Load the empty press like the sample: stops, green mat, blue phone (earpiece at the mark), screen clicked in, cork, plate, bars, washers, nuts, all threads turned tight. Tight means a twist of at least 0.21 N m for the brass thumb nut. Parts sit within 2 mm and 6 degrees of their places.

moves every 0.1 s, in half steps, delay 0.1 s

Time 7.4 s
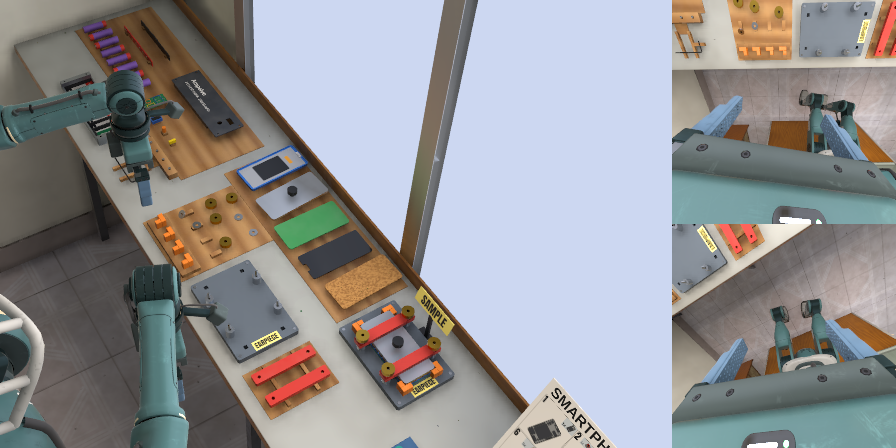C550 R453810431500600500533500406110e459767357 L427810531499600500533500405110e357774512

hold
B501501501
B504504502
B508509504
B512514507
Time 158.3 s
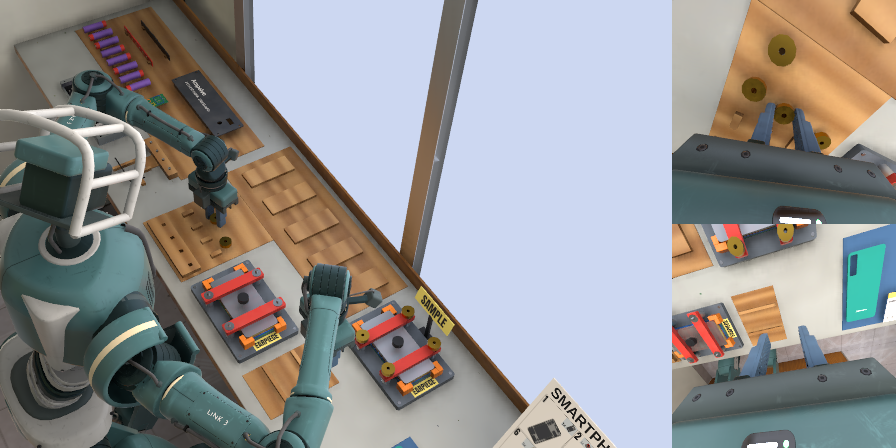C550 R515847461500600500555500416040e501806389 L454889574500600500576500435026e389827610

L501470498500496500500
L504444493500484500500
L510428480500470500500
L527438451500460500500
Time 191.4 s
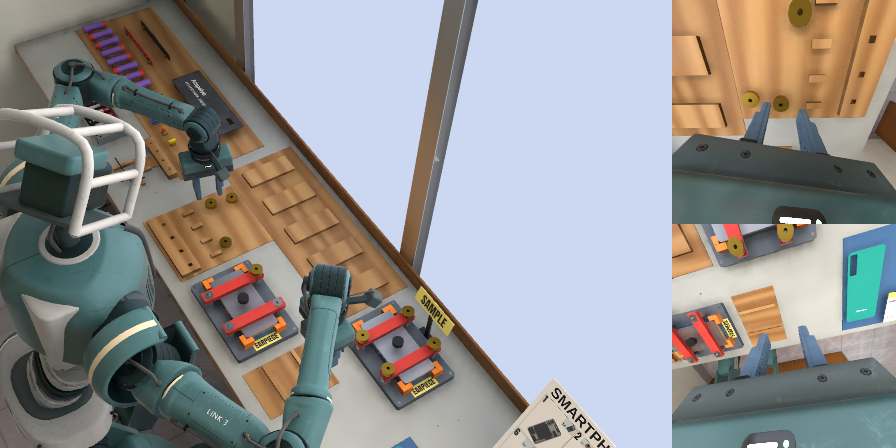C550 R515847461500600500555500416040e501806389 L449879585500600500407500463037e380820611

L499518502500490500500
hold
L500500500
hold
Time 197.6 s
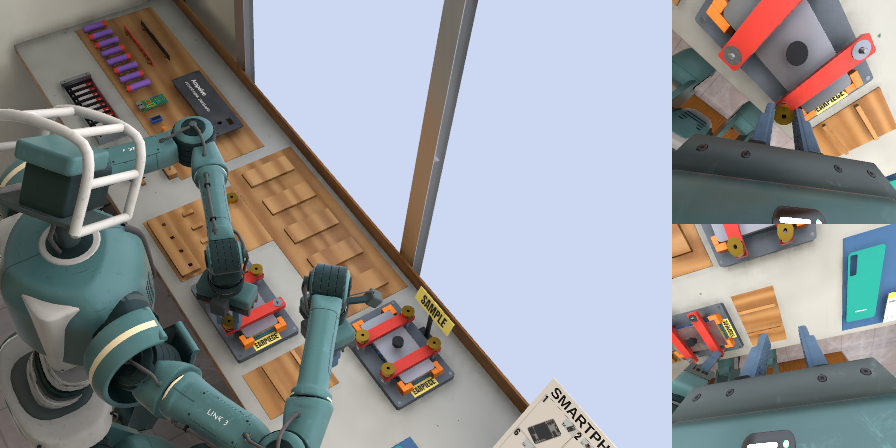C550 R515847461500600500555500416040e501806389 L468877497500600500594500465026e448820569

hold
hold
L500502500500546500500
L500502500500594500500e501494498
L500502500500610500500
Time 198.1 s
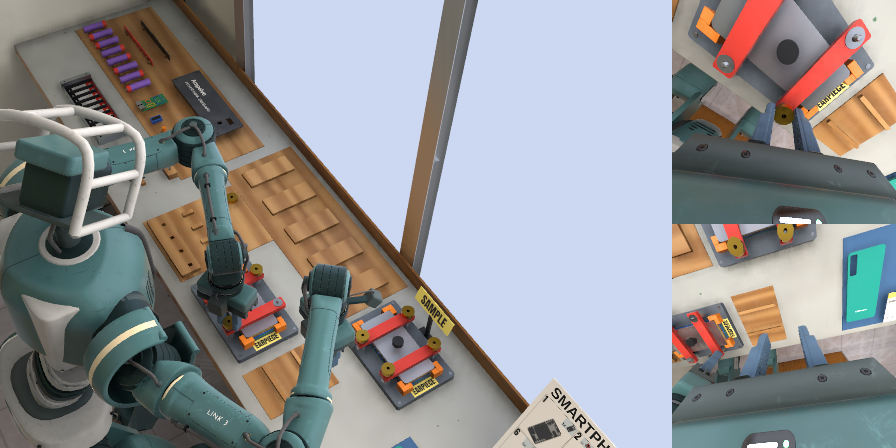C550 R515847461500600500555500416040e501806389 L468877496500600500583500444025e448820569

L500502500500610500500
L500502500500610500500
L500502500500610500500
L500502500500610500500
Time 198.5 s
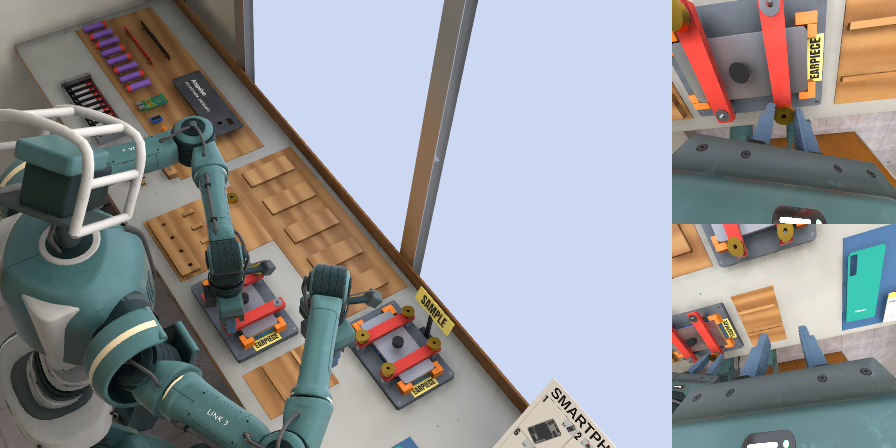C550 R515847461500600500555500416040e501806389 L469877496500600499513500401025e448820569

L500502500500610500500e501496498
L500502500501610498500
L500502500501610498500
L500502500500610500500
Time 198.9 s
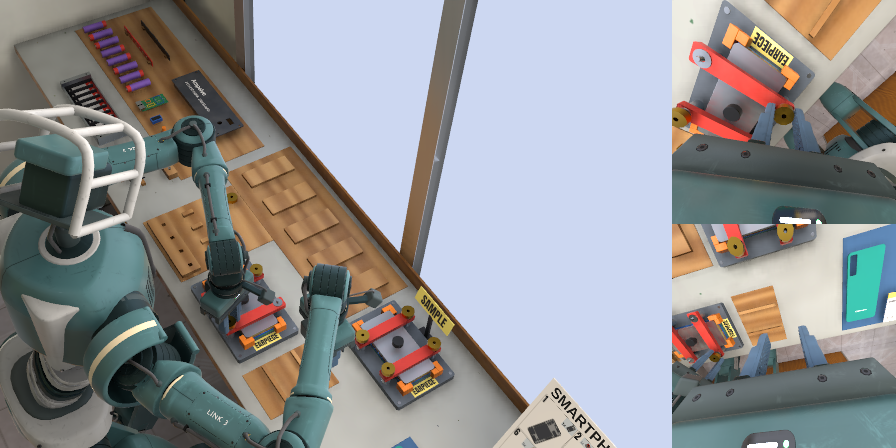C550 R515847461500600500555500416040e501806389 L469877496500600500435500424025e448819568

L499502502500610500500
L499502502500610500500e501498498
L499502502500610500500
L499502502500610500500
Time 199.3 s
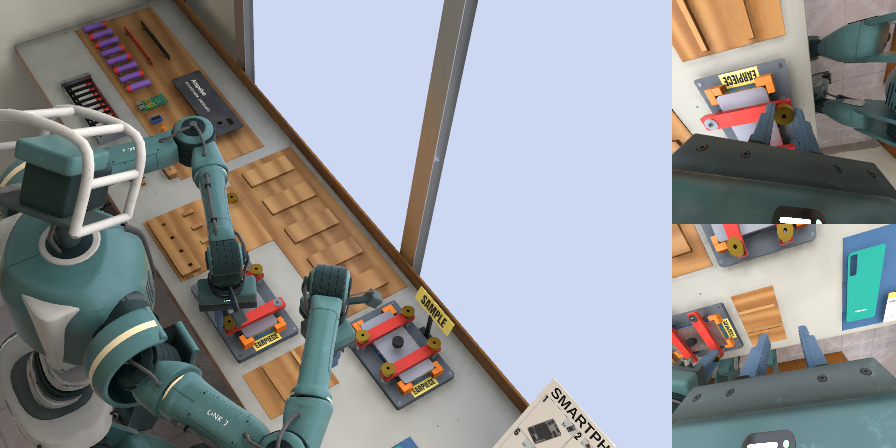C550 R515847461500600500555500416040e501806389 L468877496499600500400499498025e448819568

L499502502500610500500
L499502502501608498500e500494500
L499502502501608498500
L499502502500610500500
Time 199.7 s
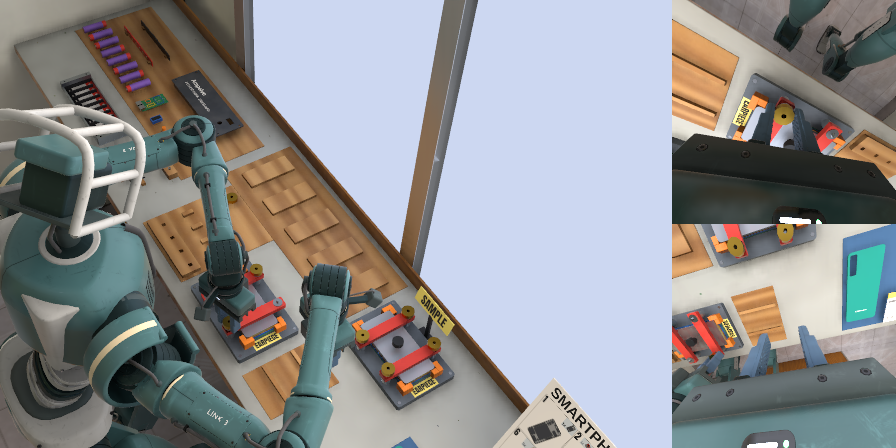C550 R515847461500600500555500416040e501806389 L468877496500600500431500572025e448819569

L499502502500610500500
L499502502500610500500
L500502500500610500500
L502502501500610500500e502496501
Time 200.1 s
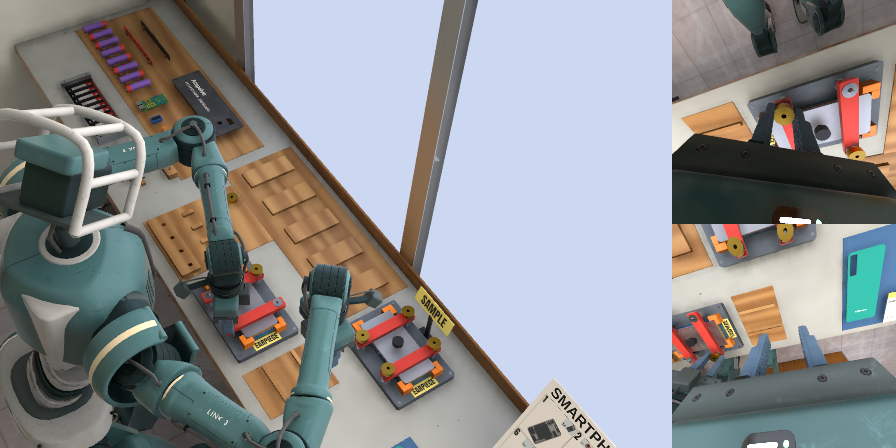C550 R515847461500600500555500416040e501806389 L468877496500600500508500600025e448819569

L502502501500610500500
L502502501500610500500
L500504500500602500509
L500504500500566500500
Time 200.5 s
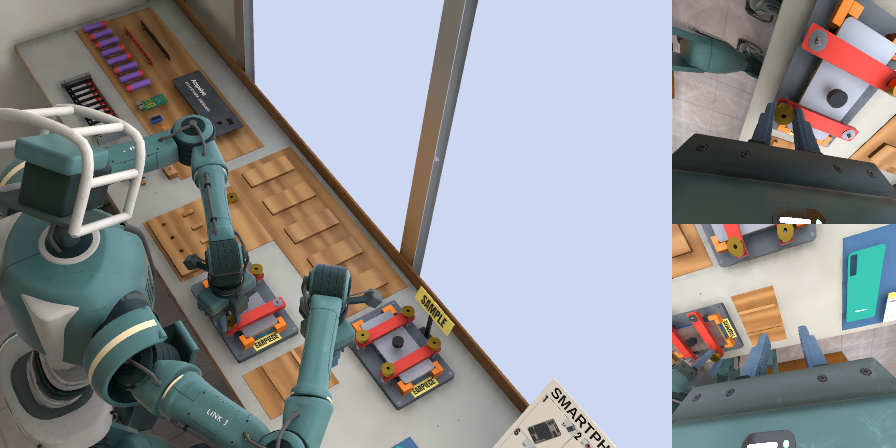C550 R515847461500600500555500416040e501805389 L468877496499600500579501561025e448819569

L500502500500518500500
L500498500500456500500
L500498500500408500500e501496503
L500500500500388500500
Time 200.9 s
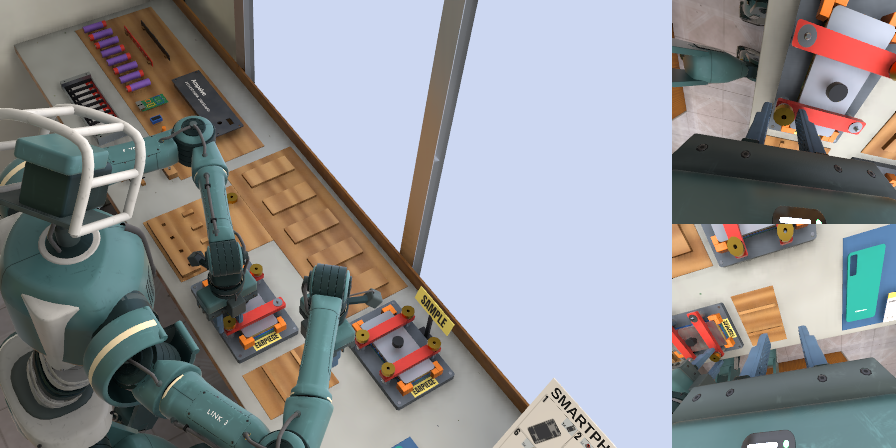C550 R515847461500600500555500416040e501805389 L468877496499600500576501566034e448819569

L500500500500384500500
L500500500500384500500e502500501
L500500500500384500500
L500500500500384500500
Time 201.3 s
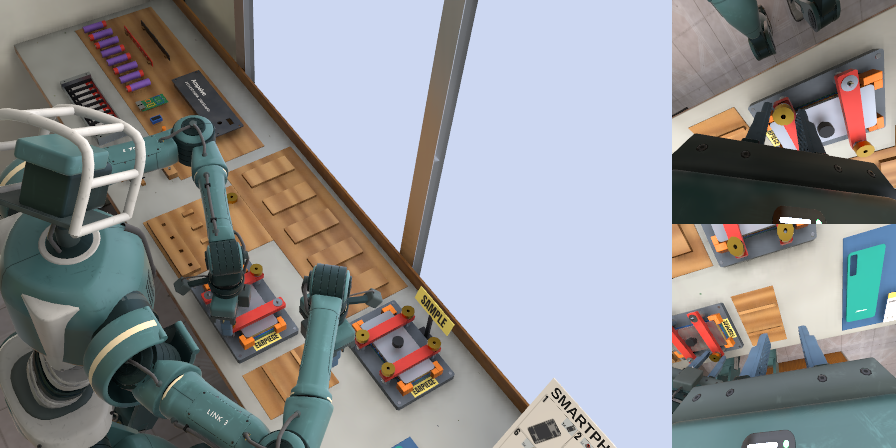C550 R515847461500600500555500416040e501806389 L468877497499600500497500600034e448819569

L500500500500384500500e501498498
L501500498500384500500
L501500498500384500500
L500500500500384500500
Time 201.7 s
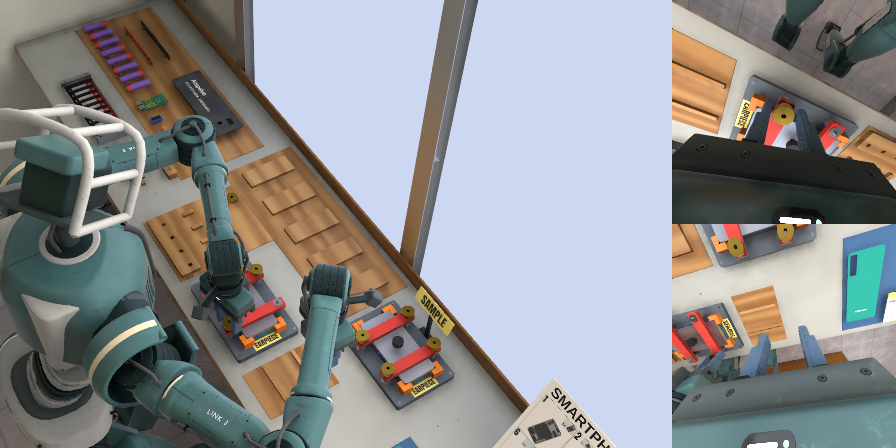C550 R515847461500600500555500416040e501806389 L468877496500600500421500561034e448819569

L500500500500384500500e502498497
L500500500499384502500
L500500500499386502500
L500500500500384500500e501498498
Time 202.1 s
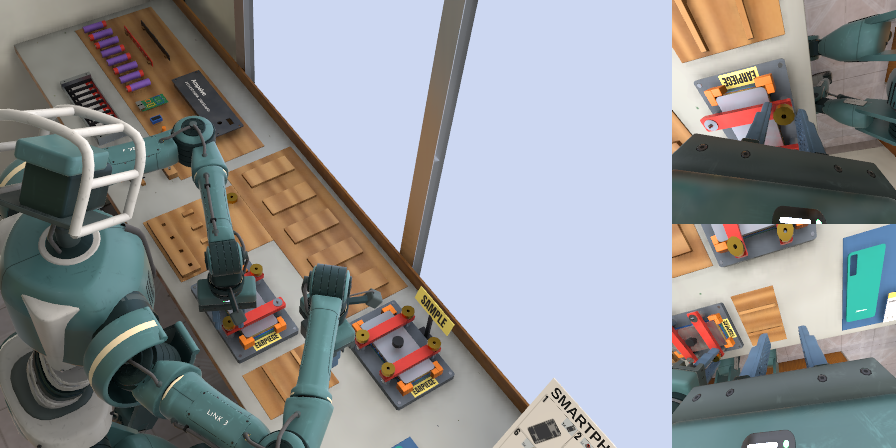C550 R515847461500600500555500416040e501806389 L468877496500600499403500478034e448819569

L500500500500384500500
L500500500500384500500
L502500501499384502500
L500500500499384502500e500498500
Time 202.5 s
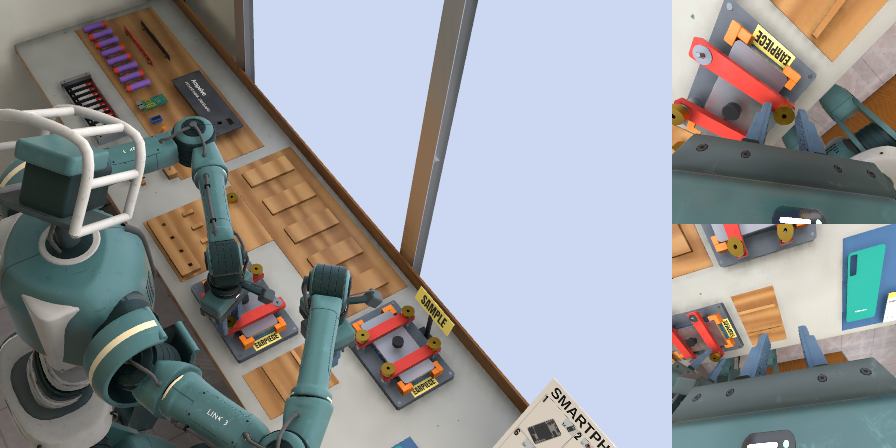C550 R515847461500600500555500416040e501806389 L468877496500600500456500410034e448820569

L500500500500384500500
L500500500500384500500
L500500500500384500500
L500500500500384500500e501496498
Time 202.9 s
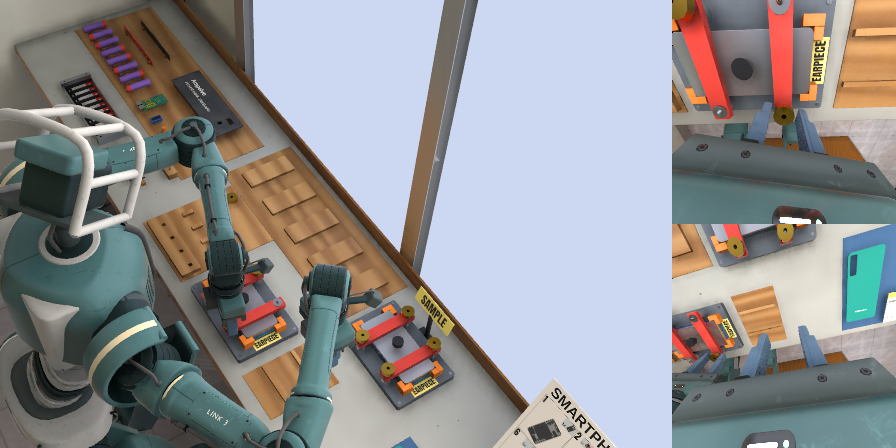C550 R515847461500600500555500416040e501806389 L469877496500600500542500409034e448820569

L500500500500384500500
L499500502500384500500
L499500502499392502489
L500500500500432500500
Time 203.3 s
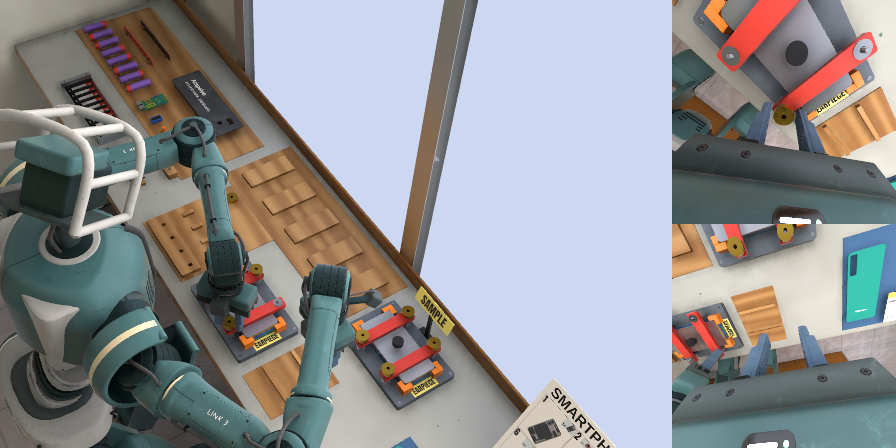C550 R515847461500600500555500416040e501806389 L468877497500600500597500474034e448820569

L500500500500472500500
hold
hold
L500500500500502500497
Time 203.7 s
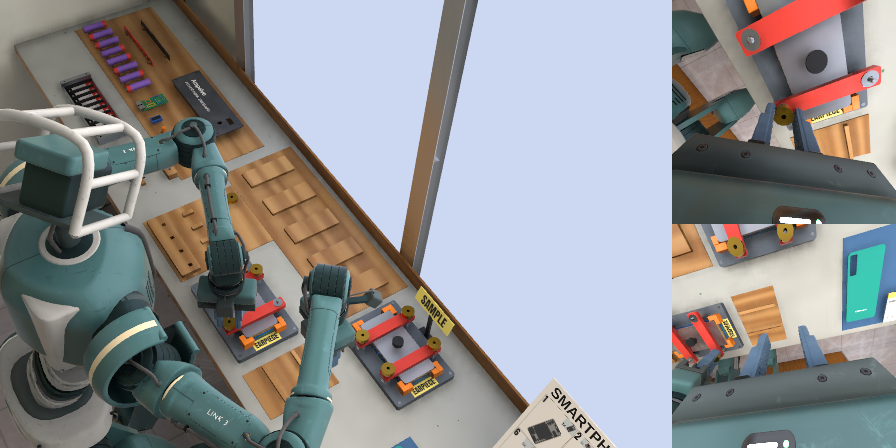C550 R515847461500600500555500416040e501806389 L468877497500600500600500496026e448820569

hold
L500500500500500500500
hold
hold
L500500500500550500500
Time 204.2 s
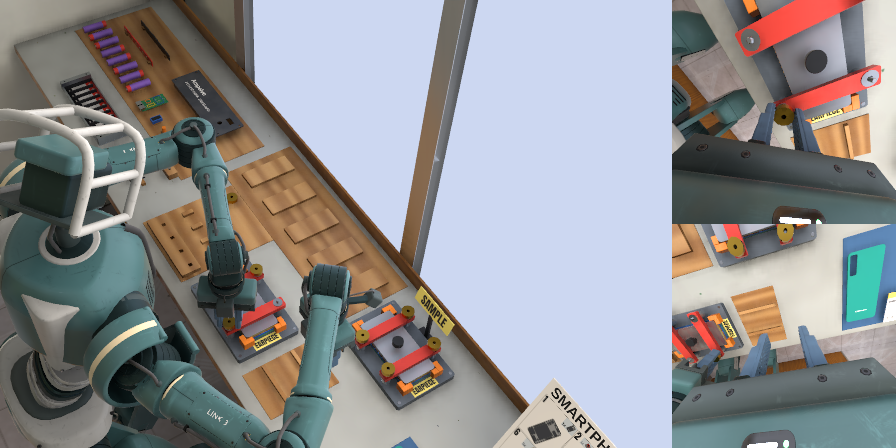C550 R515847461500600500555500416040e501806389 L468877497500600500600500495025e448820569

L500500500500598500500
L500500500500614500500e501492498
L500500500500616500500
L500500500500616500500
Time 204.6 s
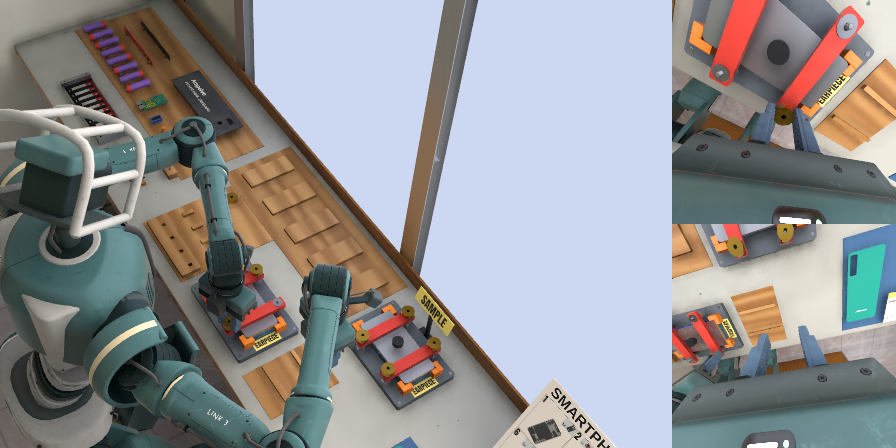C550 R515848461500600500555500416040e501806389 L469877497500600500574500432025e448820569

L500502500500616500500
L500502500500616500500
L498502499500616500500e501494498
L498502499500616500500
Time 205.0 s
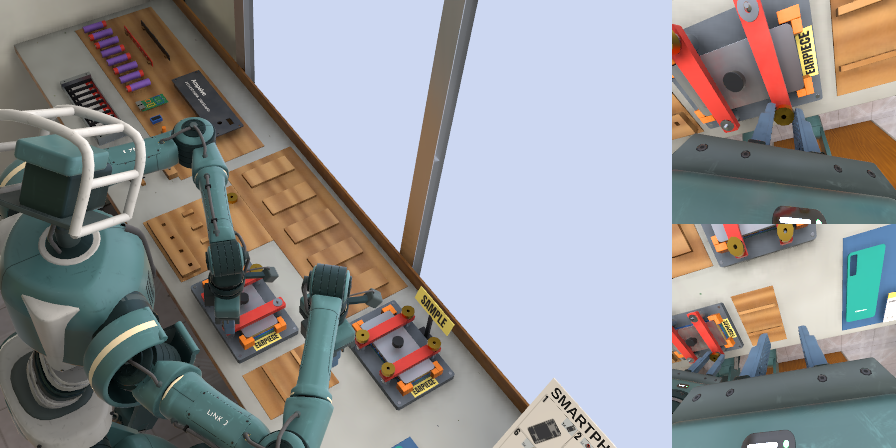C550 R515847461500600500555500416040e501806389 L469877496499600500494500400025e448820568

L498502499500618500500
L499502502500616500500
L499502502500616500500
L499502502500616500500
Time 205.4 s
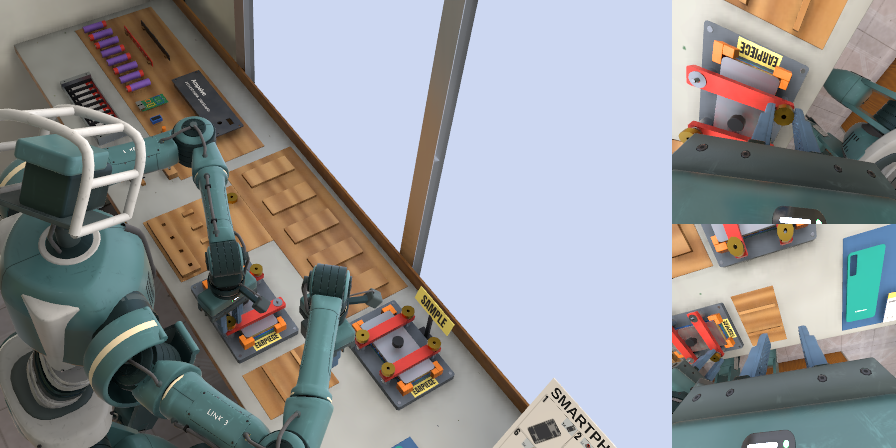C550 R515847461500600500555500416040e501806389 L469877496500600500419500442025e448819568

L499502502500616500500e501496503
L499502502500616500500
L499502502500616500500
L499502502500616500500
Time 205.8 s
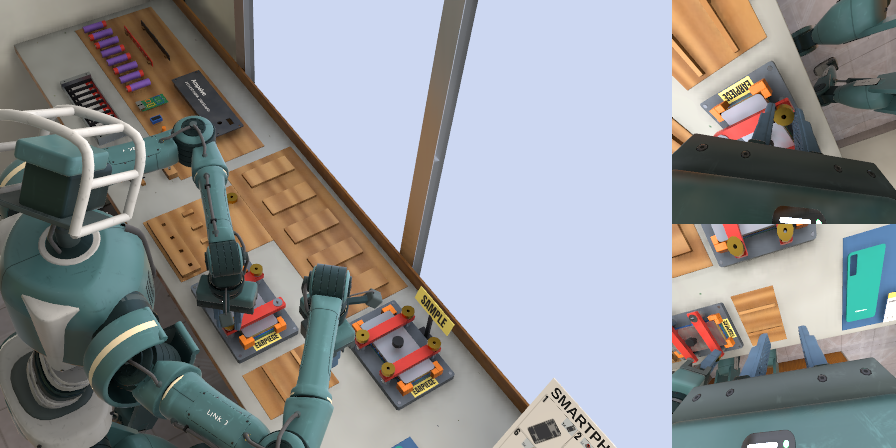C550 R515847461500600500555500416040e501806389 L468877496500600500403500526025e448819568

L499502502500616500500
L499502502500616500500e498492503
L501502503500616500500
L501502503500616500500
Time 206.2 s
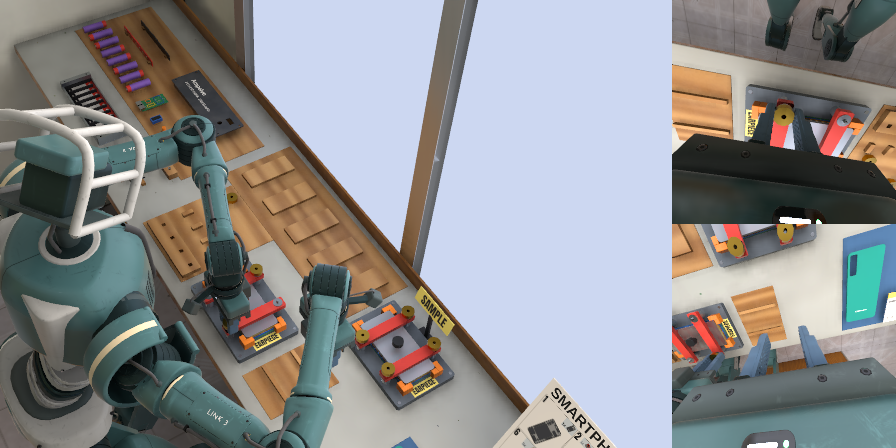C550 R515847461500600500555500416040e501806389 L468878496499600500459500591025e448819569

L502502501500616500500
L502502501500616500500
L502502501500616500500
L502502501498616499500e498496503
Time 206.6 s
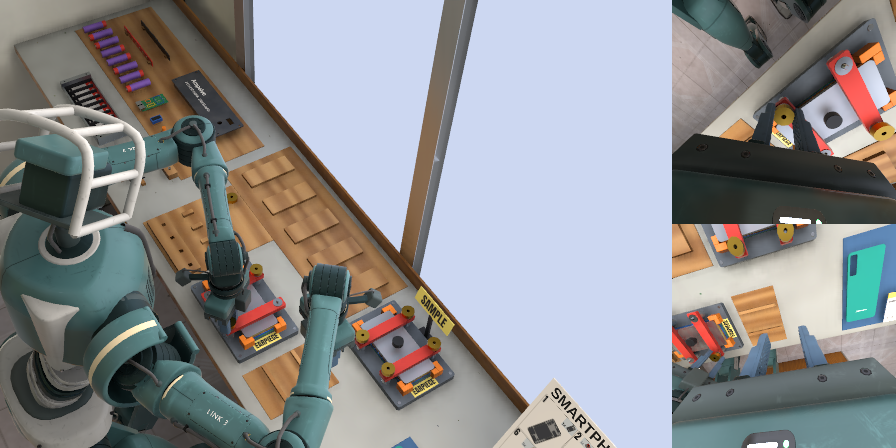C550 R515847461500600500555500416040e501806389 L468878496499600500545500589025e448819568

L502502501498608499509
L500502500500568500500
L500500500500520500500
L500500500500458500500
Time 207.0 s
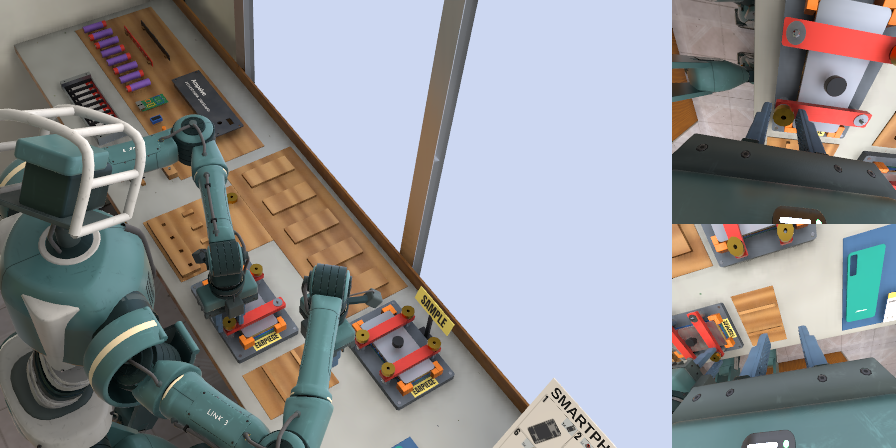C550 R515847461500600500555500416040e501806389 L468878497499600500589501546034e448819569

L500500500500408500500
L501500498500386500500
L500500500500384500500
L500500500500384500500e502496501
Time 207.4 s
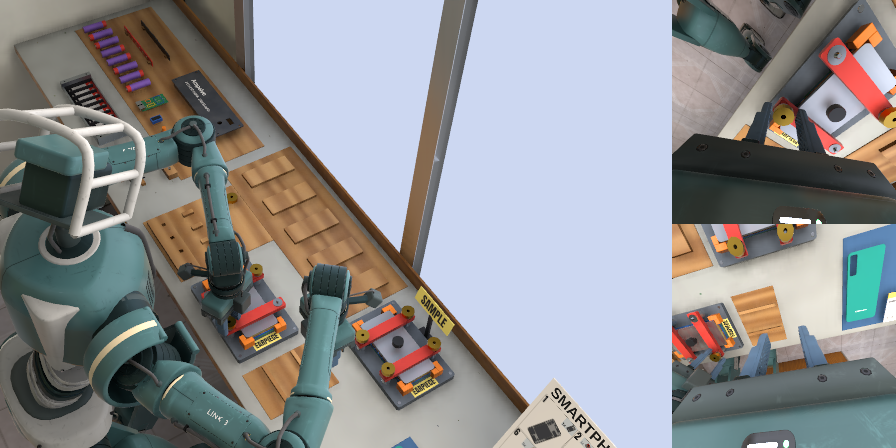C550 R515847461500600500555500416040e501806389 L468878496499600500540501592034e448819569

L500500500500384500500
L500500500500384500500
L498500499500384500500
L500500500500384500500e502498497
